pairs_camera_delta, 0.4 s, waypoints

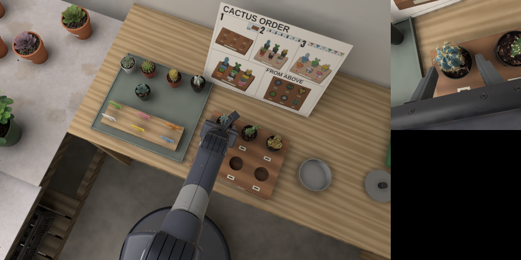R 94 -17 1018, 20 -29 93, 93 34 -10, 66. Base. Camera 1048, 0 -27 -96

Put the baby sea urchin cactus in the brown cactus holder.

position x=-60 y=+1 z=-55 rotation rx=+0.1 ry=-1.4 rz=-5.5 | base forward=+0 left=+0 turn_left=+0.0
